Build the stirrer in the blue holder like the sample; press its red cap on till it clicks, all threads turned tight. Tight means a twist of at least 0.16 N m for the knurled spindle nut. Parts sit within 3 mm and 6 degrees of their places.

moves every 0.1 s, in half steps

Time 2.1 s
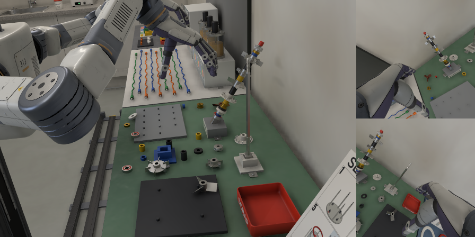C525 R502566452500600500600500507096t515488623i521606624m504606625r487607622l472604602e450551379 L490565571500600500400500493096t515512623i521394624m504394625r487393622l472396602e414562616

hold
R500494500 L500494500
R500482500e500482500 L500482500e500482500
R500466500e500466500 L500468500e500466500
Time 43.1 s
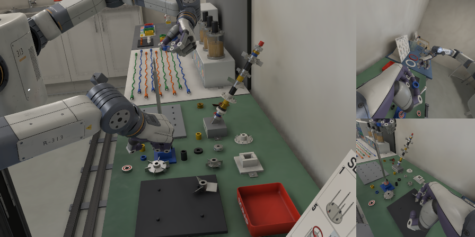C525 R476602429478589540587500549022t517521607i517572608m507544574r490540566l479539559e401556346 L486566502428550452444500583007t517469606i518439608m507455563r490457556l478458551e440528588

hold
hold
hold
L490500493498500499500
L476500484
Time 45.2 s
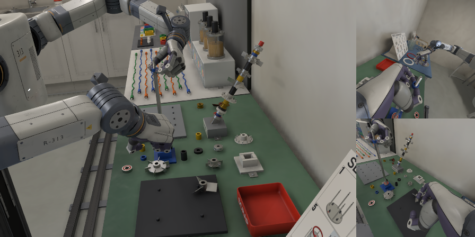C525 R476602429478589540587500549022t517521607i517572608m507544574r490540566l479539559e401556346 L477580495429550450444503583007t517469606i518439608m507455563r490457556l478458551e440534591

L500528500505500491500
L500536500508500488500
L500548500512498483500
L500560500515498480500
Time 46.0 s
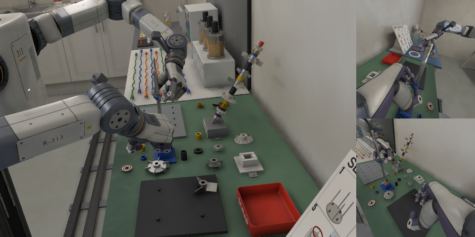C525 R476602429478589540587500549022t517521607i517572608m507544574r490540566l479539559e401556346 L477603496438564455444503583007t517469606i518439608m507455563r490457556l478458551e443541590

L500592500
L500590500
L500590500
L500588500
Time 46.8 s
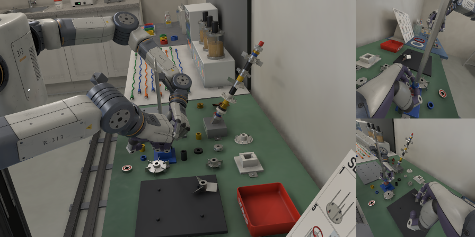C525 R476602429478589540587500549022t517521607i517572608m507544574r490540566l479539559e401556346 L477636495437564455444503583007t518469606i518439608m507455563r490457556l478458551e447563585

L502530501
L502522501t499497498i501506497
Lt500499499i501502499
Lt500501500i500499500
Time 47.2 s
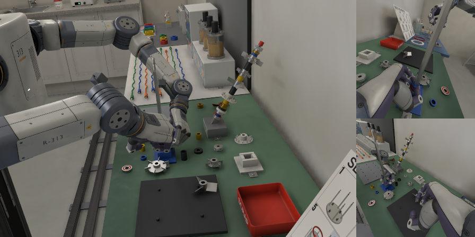C525 R476602429478589540587500549022t517521607i517572608m507544574r490540566l479539559e401556346 L477640496438564455444504583007t519469606i518439608m507455563r490457556l478458551e447566583

Lt499504501i500497500
Lt498506501i499495500
L500504500t498506501i499494500m500501505r500502503l501502503
Lt497505500i498494500m500502507r500503504l500501503
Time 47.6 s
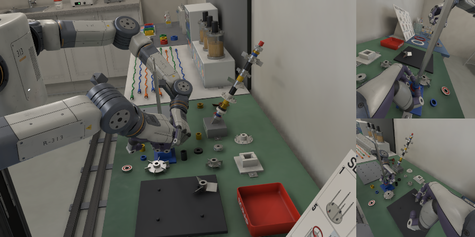C525 R476602429478589540587500549022t517521607i517572608m507544574r490540566l479539559e401556346 L477640495438564455444503583013t519473606i518435607m507455564r490457557l478458552e447566583

Li499495500m500502507r500502507l501502505
Lt497503500i500499500m500500506l500501502
Lt496502501i500501500m500500504r500500504l500500502
Li500502500m500500503l500500502
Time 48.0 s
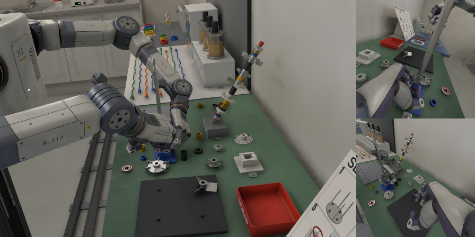C525 R476602429478589540587500549022t517521607i517572608m507544574r490540566l479539559e401556346 L477641495438564455444503583016t518475606i517431608m507456572r490460563l478460556e447566583

Lt496501501r500500502
Lr500500502
Ll501500501
R501502504500498500500 L505498504l501500501
R499506510500494500500 L511490510
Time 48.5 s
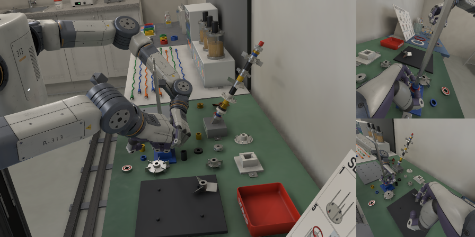C525 R476602429478589540587499549022t517521607i517572608m507544574r490540566l479539559e401556346 L477640496438564455444503583016t517475606i517432608m507457574r490460566l479460558e447566583

R496512518500486500500 L524480518t497501501l500500501
R492516525498480499500 L534472526t500499501l500501501
R489520534498474499500 L535464536500498500500t501506500i499492500
R486524542499468497500 L526460548503494499500
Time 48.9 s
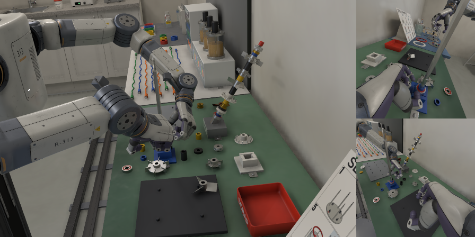C525 R474605433474589536580500559022t517521607i517572608m507544574r490540566l479539559e406558347 L483635500438564455444503582018t515477607i517431608m507457574r490460566l478461559e447563584

R485528548501464498500 L508458566508488496500t501505499
R482530551499462497500 L487456580511480493500
R481530553499462497500e555514524 L472452592514476490500
R481530553499462497500e555516526 L464448598516474488500
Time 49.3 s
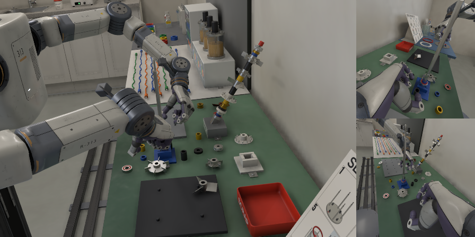C525 R471611443467590528563499578022t517521607i517572608m507544574r490540566l479539559e415562351 L482627515447570452434501575026t516481606i516424608m507457574r490460566l478461559e438552598

R482530551499462497500 L462444603516472488500e398434589
R483532551501462498500 L462446603516470490500e388442581
R482530551501462498500 L463446602516472490500e382456571
R483530553499462497500 L464446600518472491500e375468563
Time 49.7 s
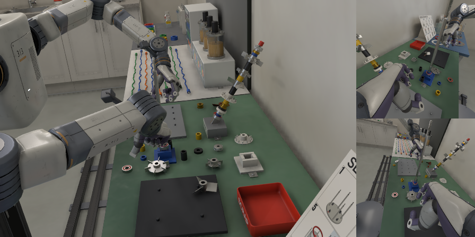C525 R467617453462590519540498592022t517521607i517572608m507544574r490540566l479539559e426566358 L476616535462579451420499560026t516482606i516424608m507457574r490460566l478461559e416540614

R481530553499460497500 L464448600518472491500e368498558
R482530551499462497500 L465450596516474490500e366522549
R481530553499462497500 L469454589514476490500e377524536
R481532553499462496500 L479468571511482493500e412520520
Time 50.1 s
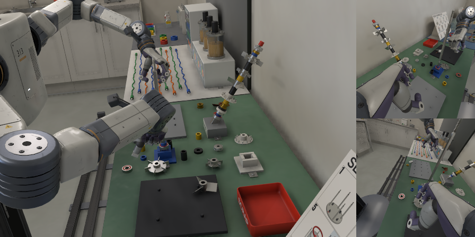C525 R463623463460591507515499599022t517521607i517572608m507544574r490540566l479539559e437571367 L469607554477586454410500544026t516482606i516424608m507457574r490460566l478461559e390542624

R486524542501468498500 L492484539
hold
R501502504500496500500
hold
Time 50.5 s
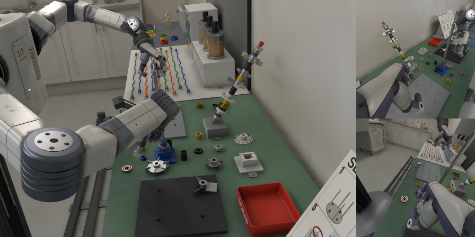C525 R461626468460592501500499600022t517521607i517572608m507544574r490540566l479539559e442574373 L469605559480587456409500541026t516482606i516424608m507457574r490460566l478461559e384544625

L498498499
R500500500
L503498499499500497500
L505494491497502495500
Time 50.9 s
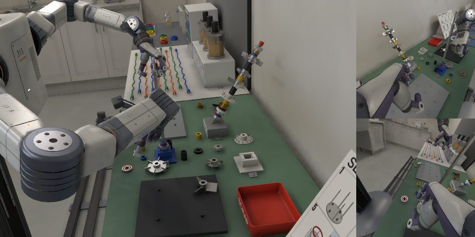C525 R461626468460592501500499600022t517521607i517572608m507544574r490540566l479539559e442574373 L468604559480587455409500541026t516482606i516424608m507457574r490460566l478461559e384544625

L507488483492502491500
L514482475487504487500
L522476471483504482500
L528468467482502477500
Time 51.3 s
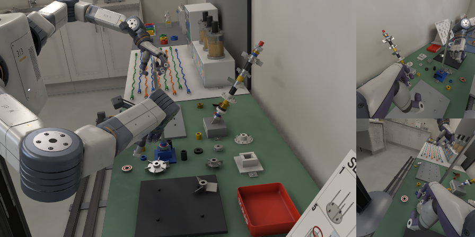C525 R461626468460592501500499600022t517521607i517572608m507544574r490540566l479539559e442574373 L471601555486585449410511543026t516482606i516424608m507457574r490460566l478461559e386544625

L533462464479498472500
L538458466479496468500
L545456470478492465500
L549456478479486466500
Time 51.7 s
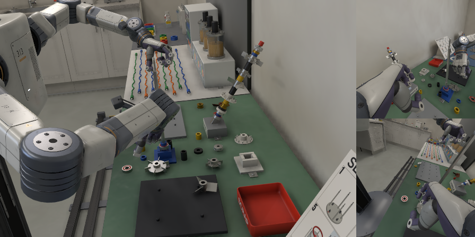C525 R461626468460592501500499600022t517521607i517572608m507544574r490540566l479539559e442574373 L479593548504578438414535538026t516482606i516424608m507457574r490460566l478461559e387546625

L552458487483480469500
L554464501486474470500
L555474513492468474500
L553490525497462482500
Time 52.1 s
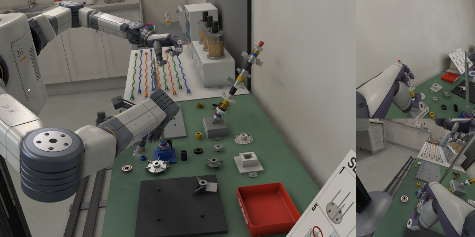C525 R461626468460592501500499600022t517521607i517572608m507544574r490540566l479539559e442574373 L491585547530569434418554520026t516482606i516424608m507457574r490460566l478461559e389551625

Re500500500 L548504534503462490500e504522499
Re500500500 L540518538506462500500e503524499
L528538543512464508500e501526498
L513550544518470516500e496526499
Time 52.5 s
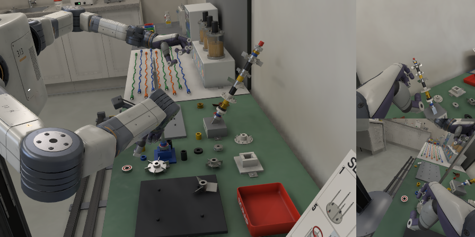C525 R461626468460592501500499600022t517521607i517572608m507544574r490540566l479539559e442574373 L500589555546571447417555501026t516482606i516424608m507457574r490460566l478461559e390556625

L497562541522476524500e494526498
L483568534521482532500e494522500
L471572526520488536500e494520500
L462568519518496535500e494522498
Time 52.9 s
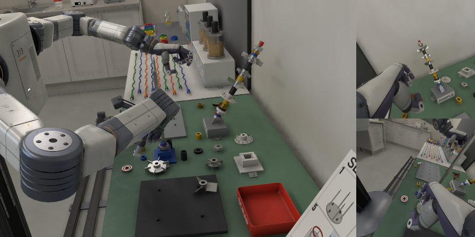C525 R461626468460592501500499600022t517521607i517572608m507544574r490540566l479539559e442574373 L497602563537586464408538495026t516482606i516424608m507457574r490460566l478461559e388560625

L454564512516502537500e492518499
L449556509514508536500e492516499
L449546502511510531500e492514499
L452538499510512528500e491510501
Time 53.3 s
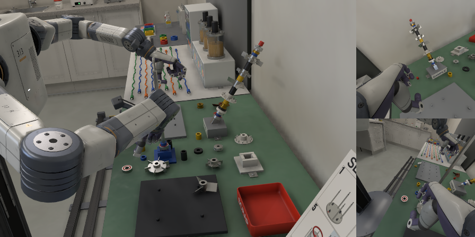C525 R461626468460592501500499600022t517521607i517572608m507544574r490540566l479539559e442574373 L487614565514595471401515501026t516482606i516424608m507457574r490460566l478461559e387564625

L457530497507512523500e494508500
L465520497505512518500e494510500
L473514498502510513500
L484508497501506509500
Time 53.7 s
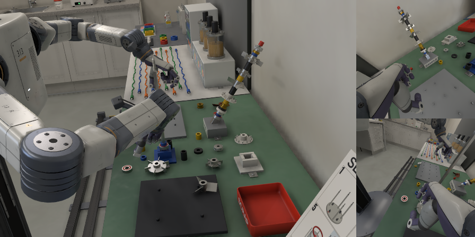C525 R461626468460592501500499600022t517521607i517572608m507544574r490540566l479539559e442574373 L479619564499597474400502510026t516482606i516424608m507457574r490460566l478461559e385565625

hold
L498502499499500502500
hold
hold
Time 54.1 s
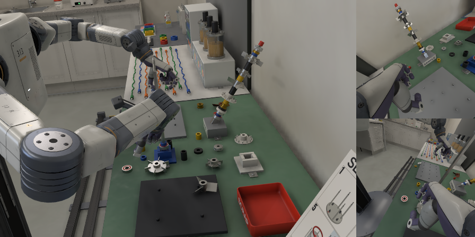C525 R461626468460592501500499600022t517521607i517572608m507544574r490540566l479539559e442574373 L478619564497597474401500510026t516482606i516424608m507457574r490460566l478461559e385565625

hold
R498504508500494500500 L497500501500506500500
R495508515500490500500 L493502502501512498500
R490514524499482497500 L488506505503518499500
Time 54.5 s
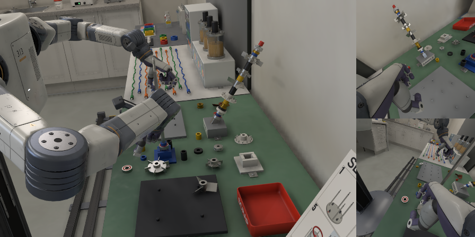C525 R461627470460592500496499600022t517521607i517572608m507544574r490540566l479539559e444575375 L477620565497597475401501515026t516482606i516424608m507457574r490460566l478461559e385565625

R488518532499478497500 L483510507503522499500
R485524539499470497500 L478512510502528501500
R481528546499466497500 L474512510502534501500
R481532546499464497500e536516564 L472512510503538499500
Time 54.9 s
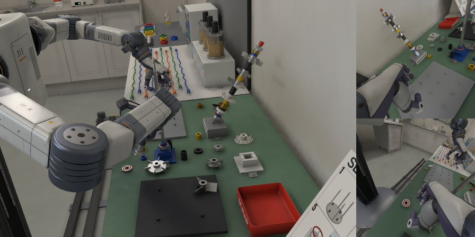C525 R457632477463592491475500597022t517521607i517572608m507544574r490540566l479539559e450578384 L472622566492597478406500535026t516482606i516424608m507457574r490460566l478461559e383563625

R480534542501466498500e530516562 L470512509503540499500
R479538531501474498500 L470514509503542499500
R479542520501484498500 L470514509503542499500
R482540509 L472514510503540499500
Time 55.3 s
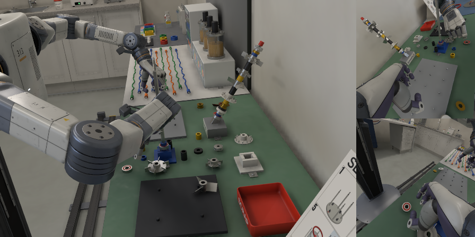C525 R454640483466593485460500591022t517521607i517572608m507544574r490540566l479539559e454582394 L466625569487598482420500560026t516482606i516424608m507457574r490460566l478461559e381562626

R489532503500498500500 L470512509503540499500
R494518498 L470514509503540499500
R498506499 L470514509503542499500
L471514512504540499500
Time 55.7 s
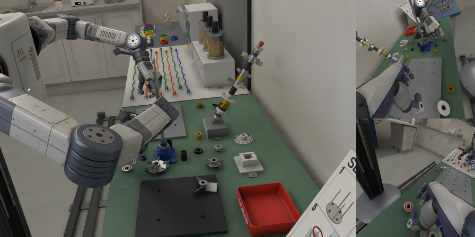C525 R452643483466593485459500591022t517521607i517572608m507544574r490540566l479539559e453584395 L460627571484598488439500579026t516482606i516424608m507457574r490460566l478461559e381563626

L469514511504540499500
L470514509504540499500
L470514509503540499500
R500500500 L470516509503540499500
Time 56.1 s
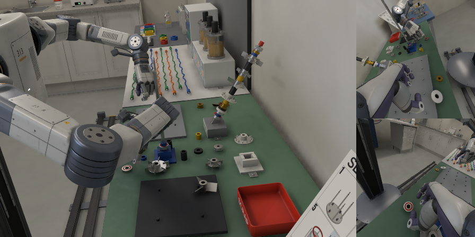C525 R452643483466593485459500591022t517521607i517572608m507544574r490540566l479539559e453584394 L454630573483598495463498593026t516482606i516424608m507457574r490460566l478461559e382564625

L470518509503540499500
L472518508503540499500
L475520507503536499500
L477528507502526501500
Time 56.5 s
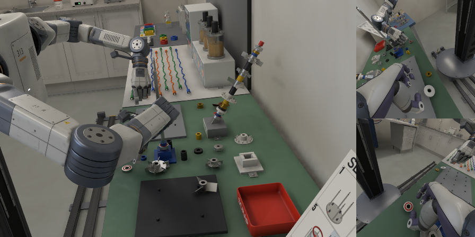C525 R452643483466593485459500591022t517521607i517572608m507544574r490540566l479539559e453584394 L448634575484599501488497599026t516482606i516424608m507457574r490460566l478461559e383566625

L477534505502516501500
L482536505
L489530503
L495518503
